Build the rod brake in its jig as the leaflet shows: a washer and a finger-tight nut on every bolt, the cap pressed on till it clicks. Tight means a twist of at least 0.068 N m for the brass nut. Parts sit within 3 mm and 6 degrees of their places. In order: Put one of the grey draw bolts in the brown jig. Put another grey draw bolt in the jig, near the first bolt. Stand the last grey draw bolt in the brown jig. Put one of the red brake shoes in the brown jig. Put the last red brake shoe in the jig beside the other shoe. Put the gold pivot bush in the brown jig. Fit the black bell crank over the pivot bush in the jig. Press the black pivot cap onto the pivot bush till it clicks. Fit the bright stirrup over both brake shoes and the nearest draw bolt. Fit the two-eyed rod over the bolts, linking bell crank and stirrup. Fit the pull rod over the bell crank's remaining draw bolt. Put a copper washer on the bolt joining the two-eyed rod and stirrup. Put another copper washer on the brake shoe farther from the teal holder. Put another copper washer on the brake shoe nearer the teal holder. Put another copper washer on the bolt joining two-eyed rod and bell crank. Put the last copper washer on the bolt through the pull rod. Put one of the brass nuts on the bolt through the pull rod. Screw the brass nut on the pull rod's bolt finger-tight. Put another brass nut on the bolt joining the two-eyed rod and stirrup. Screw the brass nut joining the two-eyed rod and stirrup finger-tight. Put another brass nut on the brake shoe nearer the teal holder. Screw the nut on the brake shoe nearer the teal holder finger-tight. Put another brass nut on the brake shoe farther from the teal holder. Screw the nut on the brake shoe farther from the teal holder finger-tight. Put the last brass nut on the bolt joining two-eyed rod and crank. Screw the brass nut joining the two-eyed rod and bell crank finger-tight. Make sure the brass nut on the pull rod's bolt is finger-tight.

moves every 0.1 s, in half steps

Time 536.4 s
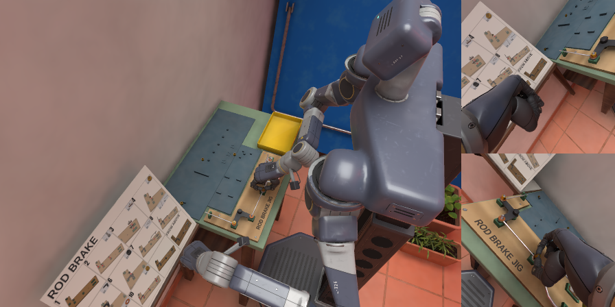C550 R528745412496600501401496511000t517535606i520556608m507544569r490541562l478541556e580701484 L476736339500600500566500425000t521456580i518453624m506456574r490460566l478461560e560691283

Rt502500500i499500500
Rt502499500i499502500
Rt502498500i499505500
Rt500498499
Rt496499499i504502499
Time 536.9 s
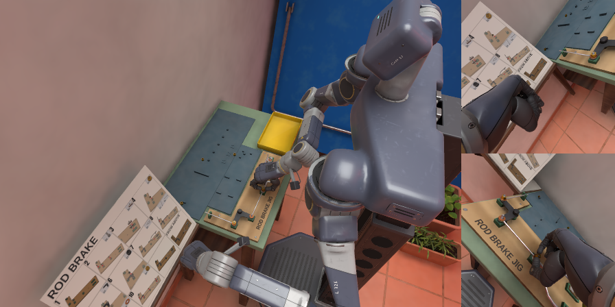C550 R528745412496600501401496511004t520533606i518560608m507545569r490541562l478541556e580701484 L476736339500600500566500425000t521456580i518453624m506456574r490460566l478461560e560691283

Rt491500500i508499500
Rt489502501i509496500
Ri505496500
Rt498504500i500495499
Rt503506499i497493498
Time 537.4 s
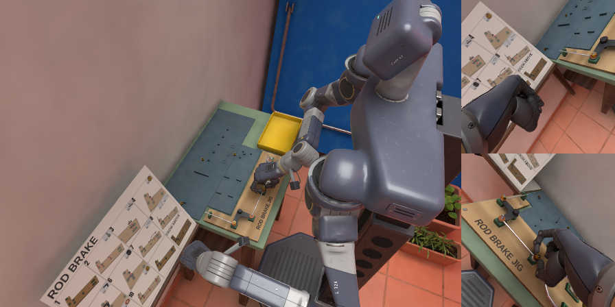C550 R528745412496600501401496511000t508535606i527556608m507545569r490541562l478541556e580701484 L476736339500600500566500425000t521456580i518453624m506456574r490460566l478461560e560691283

Rt505507498i496493498
Rt505505499
Ri497496498
Rt505503498i497496497
Rt505503497i496496497
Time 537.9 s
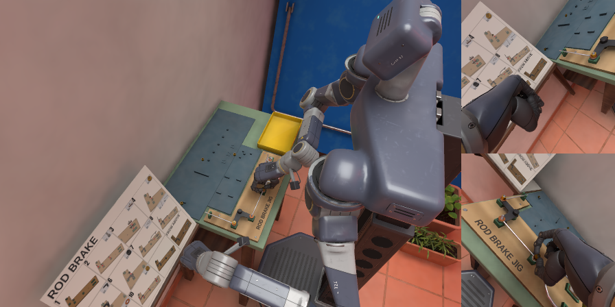C550 R528745412496600501401496511000t511537607i525554608m507544569r490541562l478541556e580701484 L476736339500600500566500425000t521456580i518453624m506456574r490460566l478461560e560691283

Rt506503497i496496497
Rt506504497i496496497
Ri497496497
Rt504505497
Rt504505498
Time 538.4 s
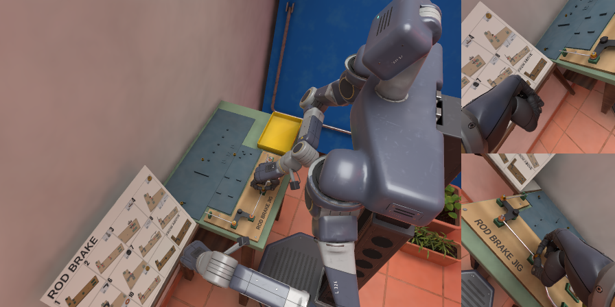C550 R528745412496600501401496511000t517535606i519556608m507545569r490541562l478541556e580701484 L476736339500600500566500425000t521456580i518453624m506456574r490460566l478461560e560691283

Rt502499500i499501500
Rt502498500i499504500
Rt501497500
Rt497498499i502503499
Rt492500500i506500500
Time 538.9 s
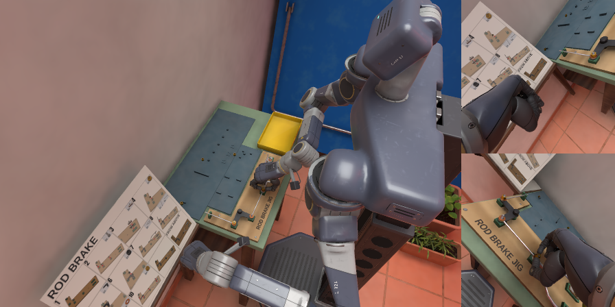C550 R528745412496600501401496511005t519532606i518560608m507545569r490541562l478541556e580701484 L476736339500600500566500425000t521456580i518453624m506456574r490460566l478461560e560691283

Rt489502500i509498500
Rt491502500i508497500
Rt496503499i503495499
Rt502505499i499494498
Rt505507499i496492498
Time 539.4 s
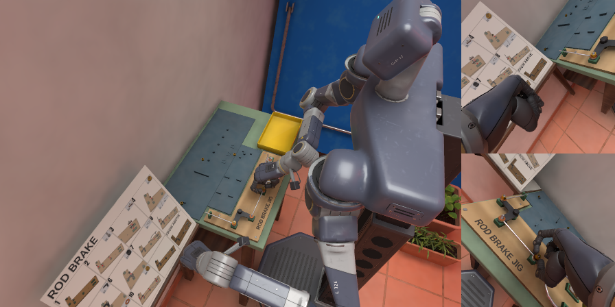C550 R528745412496600501401496511000t508535605i527556607m507545569r490541562l478541556e580701484 L476736339500600500566500425000t521456580i518453624m506456574r490460566l478461560e560691283

Rt505505499i496494498
Rt505504499
hold
Rt505504498i496497497
Rt506504498
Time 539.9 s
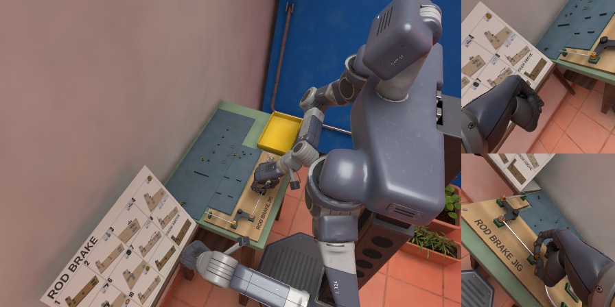C550 R528745412496600501401496511000t512536607i525554608m507544569r490541562l478541556e580701484 L476736339500600500566500425000t521456580i518453624m506456574r490460566l478461560e560691283

Rt507504497i496496497
Ri497496497
Rt505505498
Rt504505498i499495498
Rt502500500i499500500
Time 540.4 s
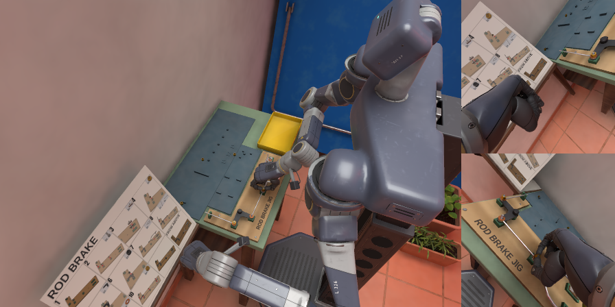C550 R528745412496600501401496511000t518535606i519556608m507544569r490541562l478541556e580701484 L476736339500600500566500425000t521456580i518453624m506456574r490460566l478461560e560691283

R502500499t502499499i499503500
Rt502497499i499505499
Rt499498499i500504499
Rt494499500i504501500
Rt490501500i508498500
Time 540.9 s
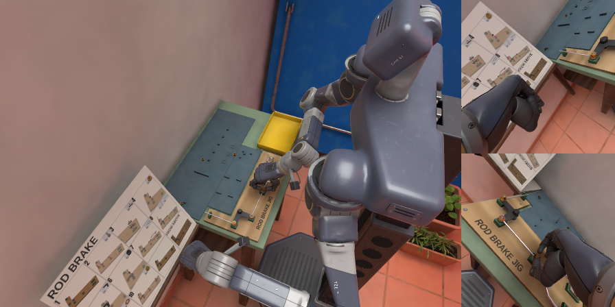C550 R528745412496600501401496511005t518532605i519560607m507545569r490541562l478541556e580701484 L476736339500600500566500425000t521456580i518453624m506456574r490460566l478461560e560691283

Rt490502501i509496501
Rt494503500i505496500
Rt499505500i500495499
Rt504507499i497493498
Rt505507499i496493498
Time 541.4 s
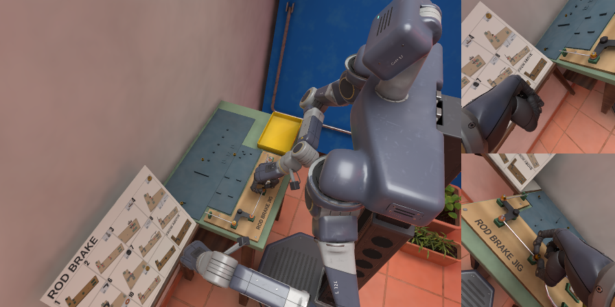C550 R528745412496600501401496511000t509536606i527555607m507544569r490541562l478541556e580701484 L476736339500600500566500425000t521456580i518453624m506456574r490460566l478461560e560691283

Rt505504499
Ri497496498
Rt505503498i496497497
Rt506503498
Ri496497497
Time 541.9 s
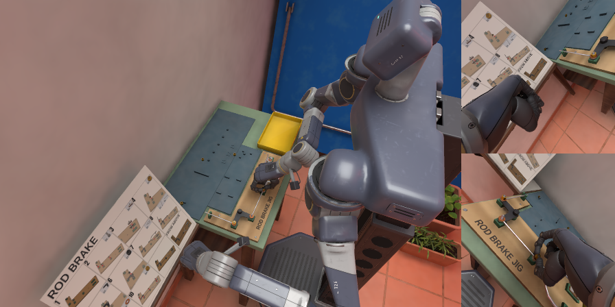C550 R528745412496600501401496511000t513537607i524555608m507545569r490541562l478541556e580701484 L476736339500600500566500425000t521456580i518453624m506456574r490460566l478461560e560691283

Rt506504497i497496497
R503500501t505504497i497496497
Rt505504497
hold
Rt502499500i499502500
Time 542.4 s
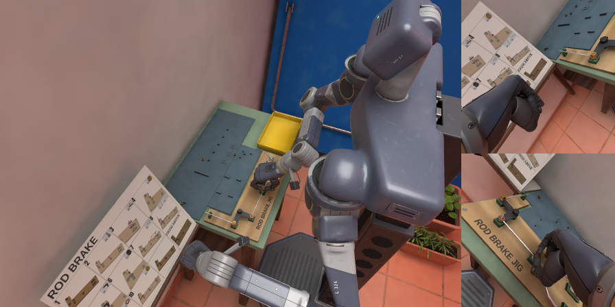C550 R528745412496600501401496511000t519535606i519556608m507544569r490541562l478541556e580701484 L476736339500600500566500425000t521456580i518453624m506456574r490460566l478461560e560691283

Rt502498500i499505500
Rt500497500
Rt496498500i502502500
Rt492500500i507499500
Rt489502500i509497500
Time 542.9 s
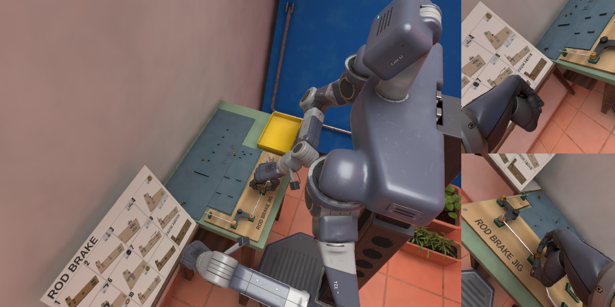C550 R528745412496600501401496511005t518532606i520560608m507545569r490541562l478541556e580701484 L476736339500600500566500425000t521456580i518453624m506456574r490460566l478461560e560691283

Rt492503500i507496500
Rt497504499i502495499
Rt502506499i497494498
Rt505507499i496493498
Rt505505499
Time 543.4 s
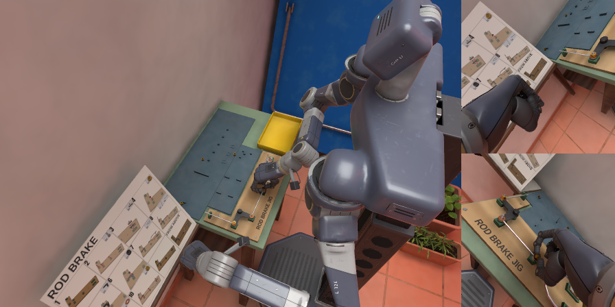C550 R528745412496600501401496511000t510537606i526554607m507544569r490541562l478541556e580701484 L476736339500600500566500425000t521456580i518453624m506456574r490460566l478461560e560691283

Ri497496499
Rt504503498i496496498
Rt505503498i496496497
Rt505503498i496496497
Rt506504498
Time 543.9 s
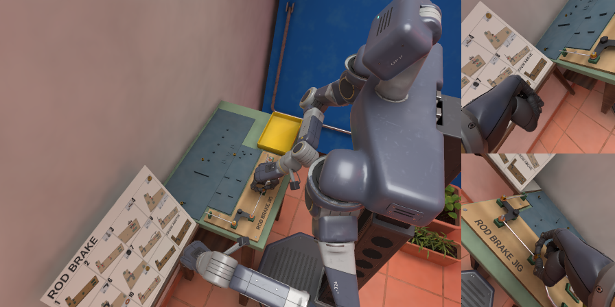C550 R528745412496600501401496511000t514536607i523555609m507545569r490541562l478541556e580701484 L476736339500600500566500425000t521456580i518453624m506456574r490460566l478461560e560691283

Rt506504497i497496497
hold
Rt504505497
Rt502499500i500501500
Rt502498500i499504500
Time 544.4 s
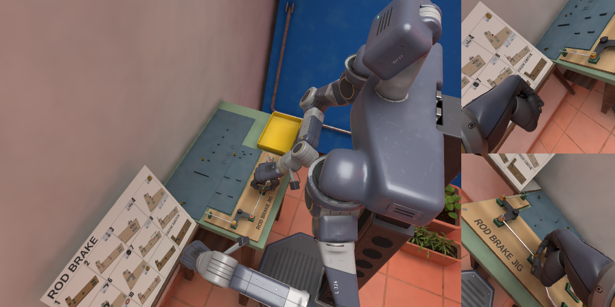C550 R528745412496600501401496511000t519535606i519556608m507544569r490541562l478541556e580701484 L476736339500600500566500425000t521456580i518453624m506456574r490460566l478461560e560691283

Rt501497500i499505500
Rt498498499i501503499
Rt493500500i505501500
Rt490502500i509498500
Rt490502500i508496500
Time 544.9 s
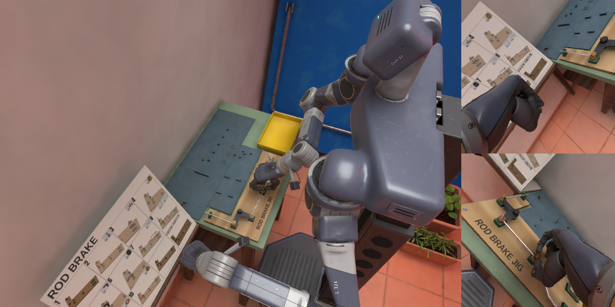C550 R528745412496600501401496511004t514533606i523560608m507544569r490541562l478541556e580701484 L476736339500600500566500425000t521456580i518453624m506456574r490460566l478461560e560691283

Rt495503500i504495500
Rt500505499i499494498
Rt504507499i496493498
Rt506506499i496494498
Rt505504499
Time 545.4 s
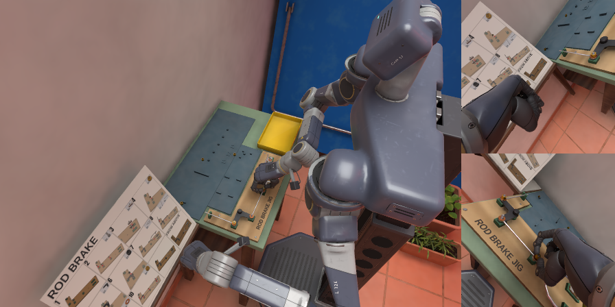C550 R528745412496600501401496511000t510537606i526553608m507544569r490541562l478541556e580701484 L476735339500600500566500425000t521456580i518453624m506456574r490460566l478461560e560691283

Ri497496498
Rt505504498
Rt506504497i496496497
Ri496497497
Rt506504497i496496497
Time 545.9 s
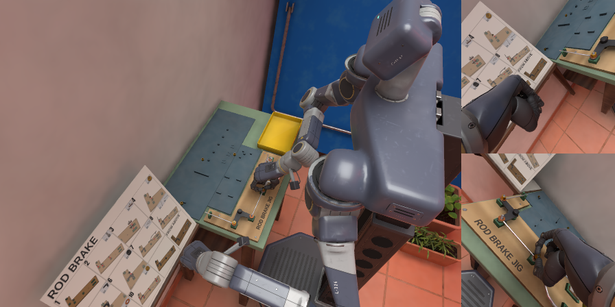C550 R528745412496600501401496511000t514536607i522555608m507545569r490541562l478541556e580701484 L476736339500600500566500425000t521456580i518453624m506456574r490460566l478461560e560691283

Rt505505497i497496497
Rt505505498
Rt503500500i499500500
Rt502499500i500502500
Rt502498499i500505500
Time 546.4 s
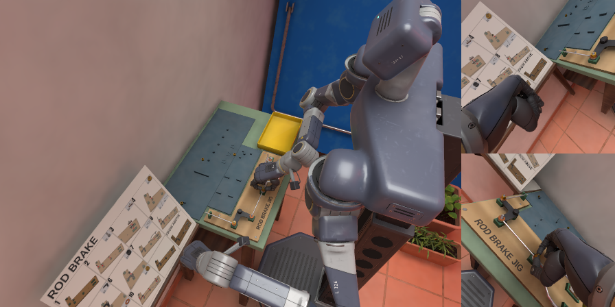C550 R528745412496600501401496511001t519534607i519557608m507545569r490541562l478541556e580701484 L476735339500600500566500425000t521456580i518453624m506456574r490460566l478461560e560691283

Rt500498499
Rt495499499i503502499
Rt491500500i507499500
Rt489502500i509496500
Rt493503500i506496500
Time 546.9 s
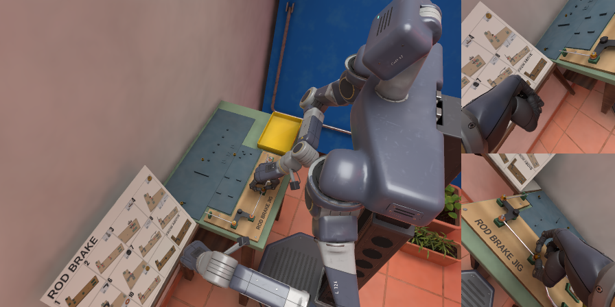C550 R528745412496600501401496511004t514533606i523560608m507544569r490541562l478541556e580701484 L476736339500600500566500425000t521456580i518453624m506456574r490460566l478461560e560691283

Rt498504500i501495499
Rt503506499i497493498
Rt505507499i496493498
Rt505504499
Ri497496498
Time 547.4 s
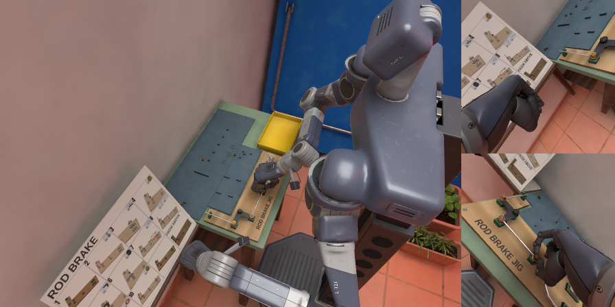C550 R528745412496600501401496511000t510537606i526553608m507545569r490541562l478541556e580701484 L476735339500600500566500425000t521456580i518453624m506456574r490460566l478461560e560691283

Rt505504498i496497498
Rt506504498
Rt506504497i496497497
Rt506504497i496496497
Rt506505497
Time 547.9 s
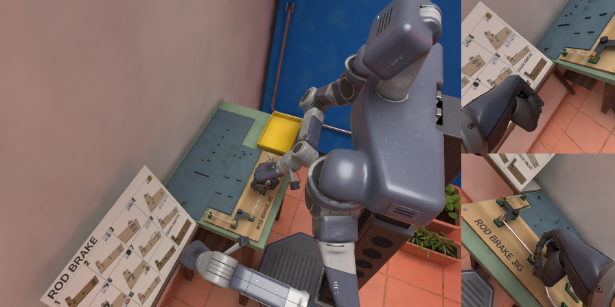C550 R528745412496600501401496511000t515535607i522555608m507544569r490541562l478541556e580701484 L476736339500600500566500425000t521456580i518453624m506456574r490460566l478461560e560691283

hold
Ri500495498
Rt502499500i500501500
Rt502498499i500504500
Ri499505500
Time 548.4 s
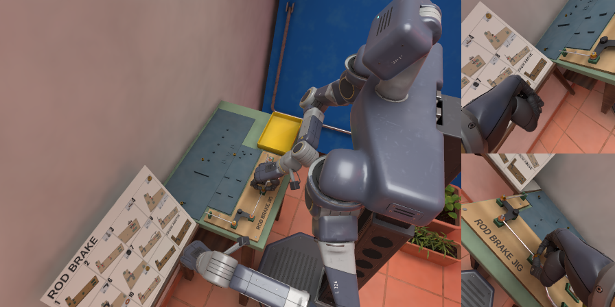C550 R528745412496600501401496511002t520534606i519557608m507545569r490541562l478541556e580701484 L476736339500600500566500425000t521456580i518453624m506456574r490460566l478461560e560691283

Rt498499500i502503500
Rt492500500i506500500
Rt489501500i509497499
Rt490502500i507497500
Rt496503500i503496499
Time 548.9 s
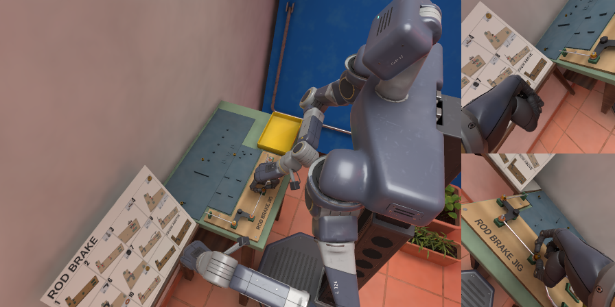C550 R528745412496600501401496511002t510534606i527558608m507544569r490541562l478541556e580701484 L476736339500600500566500425000t521456580i518453624m506456574r490460566l478461560e560691283

Rt501505500i498494499
Rt505507499i496492498
Rt505505499
Ri497496498
Rt505504498
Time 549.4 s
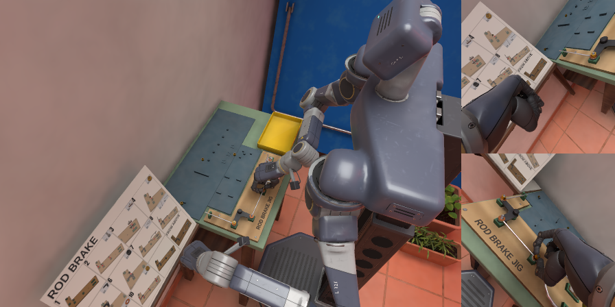C550 R528745412496600501401496511000t511537607i526553608m507544569r490541562l478541556e580701484 L476735339500600500566500425000t521456580i518453624m506456574r490460566l478461560e560691283

Rt506504498i496497498
Rt506504497i496497497
Rt506504497
Rt506504497i497496497
hold
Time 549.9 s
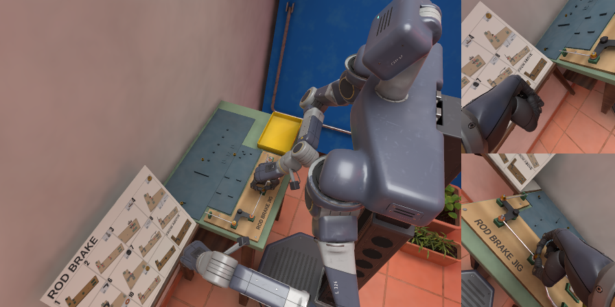C550 R528745412496600501401496511000t516535606i521555608m507545569r490541562l478541556e580701484 L476736339500600500566500425000t521456580i518453624m506456574r490460566l478461560e560691283

Rt505505498
Rt502500500i499500500
Rt502499500i499503500
Rt502498499i499505500
Rt499498499i500504499
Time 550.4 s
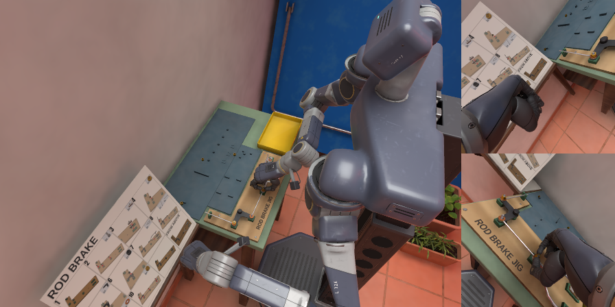C550 R528745412496600501401496511003t520534606i518558608m507545569r490541562l478541556e580701484 L476736339500600500566500425000t521456580i518453624m506456574r490460566l478461560e560691283

Rt494499500i504502500
Rt490501500i508498500
Rt490502500i509496500
R503500501t494503500i505495500
Rt499504500i500495499
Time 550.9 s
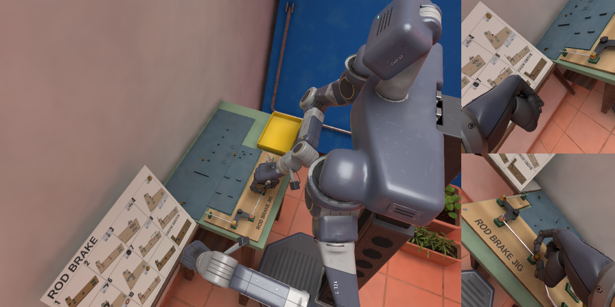C550 R528745412496600501401496511001t509534606i528557608m507544569r490541562l478541556e580701484 L476736339500600500566500425000t521456580i518453624m506456574r490460566l478461560e560691283

Rt504506499i497493498
Rt505507499i496493498
Rt505504499i497496499
Ri497496498
Rt505503498i496497497
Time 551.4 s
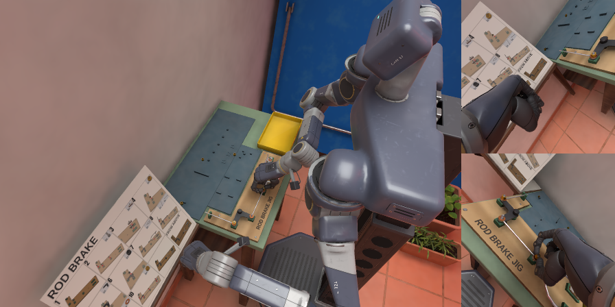C550 R528745412496600501401496511000t512537607i525553608m507544569r490541562l478541556e580701484 L476736339500600500566500425000t521456580i518453624m506456574r490460566l478461560e560691283

Rt505503498
Rt505503497i496497497
Rt505504497i496496497
Rt505504497
Rt505505498
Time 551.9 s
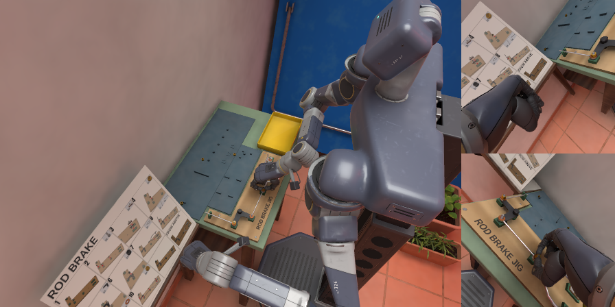C550 R528745412496600501401496511000t516535606i520556608m507545569r490541562l478541556e580701484 L476736339500600500566500425000t521456580i518453624m506456574r490460566l478461560e560691283

hold
Rt502499500i500502500
Rt501498499i499505500
Rt500497499
Rt496498500i503502500
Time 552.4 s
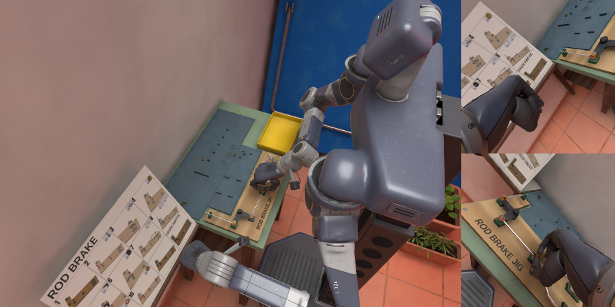C550 R528745412496600501401496511004t520533606i518560608m507545569r490541562l478541556e580701484 L476736339500600500566500425000t521456580i518453624m506456574r490460566l478461560e560691283

Rt492500500i507499499
Rt489502500i509497499
Rt492503500i506496500
Rt497504500i502495500
Rt502506499i498494499
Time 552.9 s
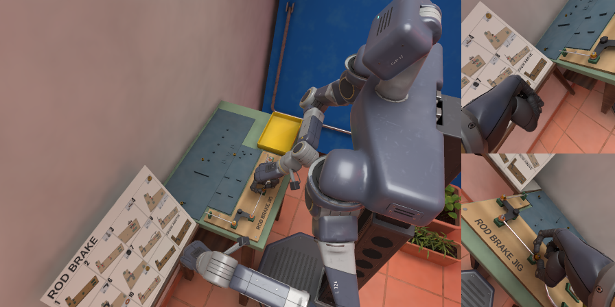C550 R528745412496600501401496511000t509535606i527556608m507545569r490541562l478541556e580701484 L476736339500600500566500425000t521456580i518453624m506456574r490460566l478461560e560691283

Rt505507499i496493498
Rt505504499
Ri497496498
Rt505503498
Rt505503498i496496497
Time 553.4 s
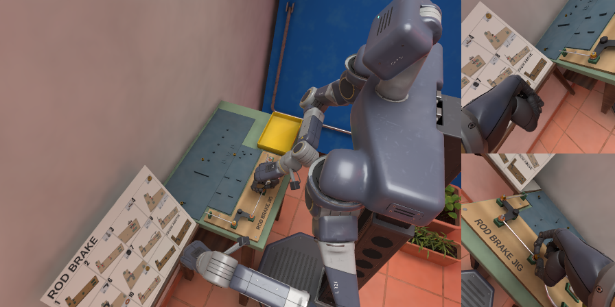C550 R528745412496600501401496511000t511537607i525554608m507544569r490541562l478541556e580701484 L476736339500600500566500425000t521456580i518453624m506456574r490460566l478461560e560691283

Rt506504497
Rt506504497i496496497
Rt506505497i497496497
hold
Rt504505498
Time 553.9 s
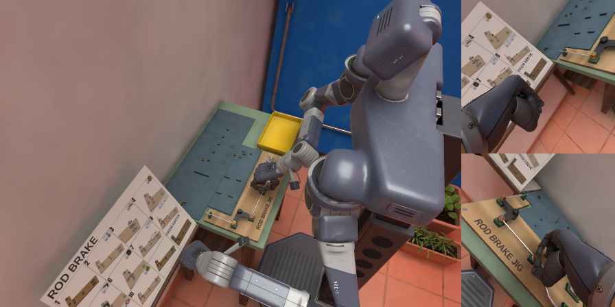C550 R528745412496600501401496511000t517535606i519556608m507544569r490541562l478541556e580701484 L476736339500600500566500425000t521456580i518453624m506456574r490460566l478461560e560691283

Rt502499500i499501500
Rt502498500i499504500
R502500499i499505500
Rt499498499i501503499
Rt494500500i505501500
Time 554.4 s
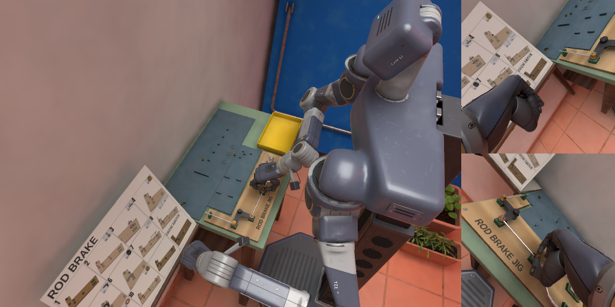C550 R528745412496600501401496511004t520533606i518560608m507544569r490541562l478541556e580701484 L476736339500600500566500425000t521456580i518453624m506456574r490460566l478461560e560691283

Rt490501500i509498500
Rt490502500i508496500
Rt495503500i504495500
Rt500505500i499494499
Rt504507499i496493498
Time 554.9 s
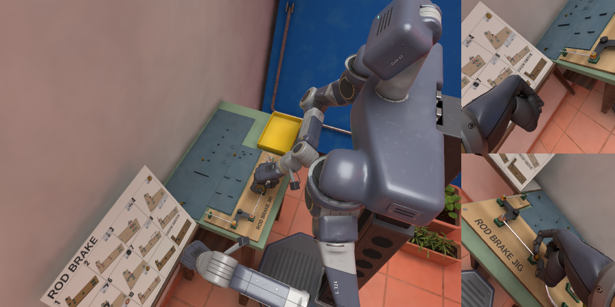C550 R528745412496600501401496511000t509536606i527555608m507544569r490541562l478541556e580701484 L476736339500600500566500425000t521456580i518453624m506456574r490460566l478461560e560691283

Rt505505499i496494498
hold
Rt505503498
Rt505503498i497496497
Rt505503498i496497497
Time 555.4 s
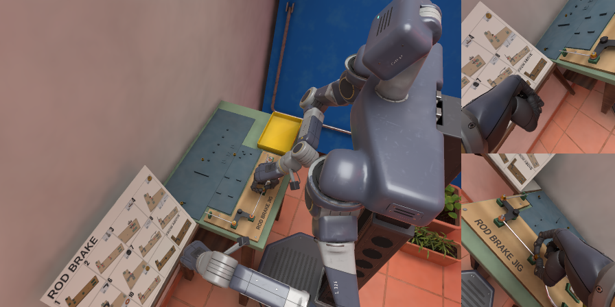C550 R528745412496600501401496511000t513537606i525554608m507545569r490541562l478541556e580701484 L476736339500600500566500425000t521456580i518453624m506456574r490460566l478461560e560691283

Rt506504498
Ri496496497
Rt505504497
Rt504505497
Rt502500499i499500499
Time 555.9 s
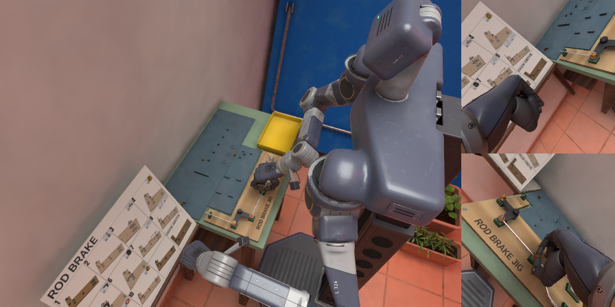C550 R528745412496600501401496511000t518535606i519556608m507544569r490541562l478541556e580701484 L476736339500600500566500425000t521456580i518453624m506456574r490460566l478461560e560691283

Rt502499500i500502500
Rt502498500i499505500
Rt500498500i500504500
Rt495499499i503502499
Rt491500500i508499500
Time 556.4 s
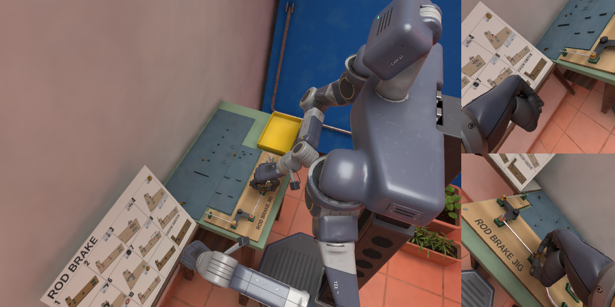C550 R528745412496600501401496511005t519533606i519560608m507545569r490541562l478541556e580701484 L476736339500600500566500425000t521456580i518453624m506456574r490460566l478461560e560691283

Rt489502500i509496500
Ri506496500
Rt498504499i501495499
Rt503506499i497493498
Rt505507499i495493498
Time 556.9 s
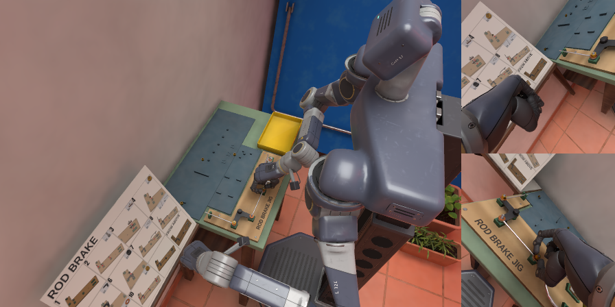C550 R528745412496600501401496511000t509536606i527555607m507544569r490541562l478541556e580701484 L476736339500600500566500425000t521456580i518453624m506456574r490460566l478461560e560691283

Rt505504499
hold
Rt505504498i497496498
Rt506504497i497496497
Rt506504497i497496497
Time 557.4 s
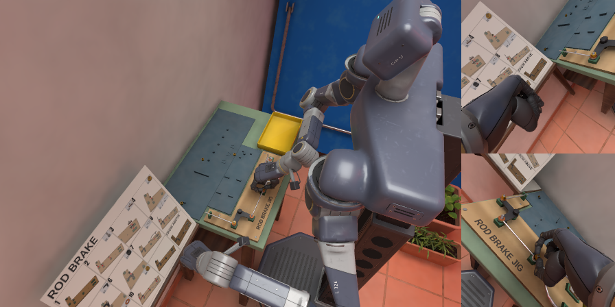C550 R528745412496600501401496511000t512536607i523554608m507545569r490541562l478541556e580701484 L476736339500600500566500425000t521456580i518453624m506456574r490460566l478461560e560691283

Rt506504497i497496497
Rt505505497i497496497
Rt505505498
hold
Rt503499500i500501500
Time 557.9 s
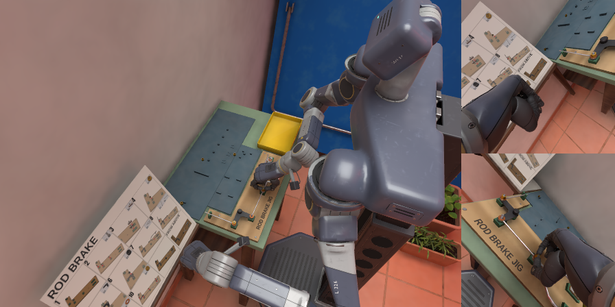C550 R528745412496600501401496511000t518535606i519556608m507544569r490541562l478541556e580701484 L476736339500600500566500425000t521456580i518453624m506456574r490460566l478461560e560691283

Rt502498500i500504500
Ri499505500
Rt497499499i502503499
Rt492500500i506500500
Rt489501500i509497500
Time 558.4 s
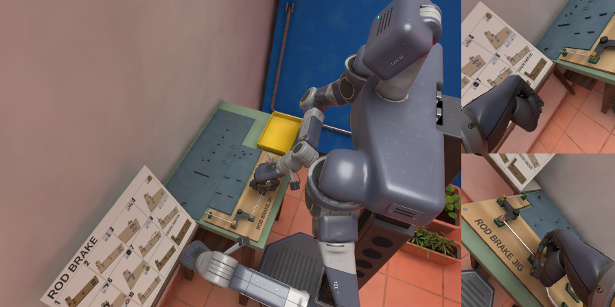C550 R528745412496600501401496511004t519533606i519560608m507544569r490541562l478541556e580701484 L476736339500600500566500425000t521456580i518453624m506456574r490460566l478461560e560691283

Rt490502500
Rt496503500i503496500
Rt501505499i498494499
Rt505507499i496492498
Rt505505499
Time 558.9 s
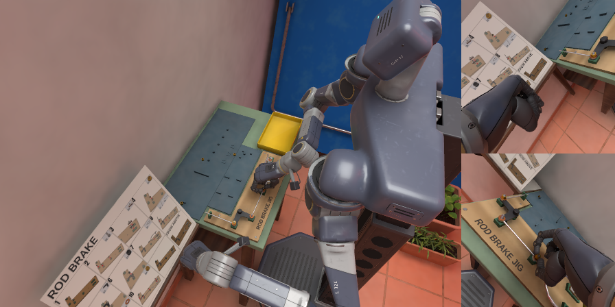C550 R528745412496600501401496511000t510537606i526553608m507544569r490541562l478541556e580701484 L476736339500600500566500425000t521456580i518453624m506456574r490460566l478461560e560691283

Rt505504499i497496498
hold
Rt506504498
Rt506504497i496497497
Rt507504497
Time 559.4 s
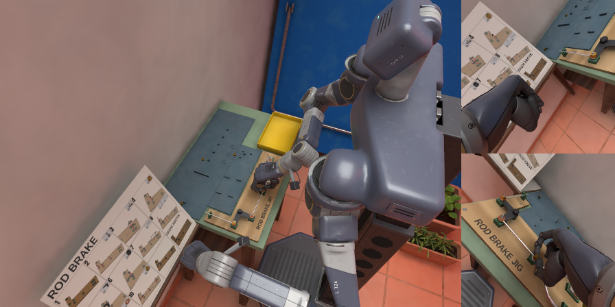C550 R528745412496600501401496511000t513536607i524554609m507545569r490541562l478541556e580701484 L476736339500600500566500425000t521456580i518453624m506456574r490460566l478461560e560691283

Rt506504497i496496497
Rt505505497
Rt504505498
Rt502500500i499500500
Rt502499500i499503500
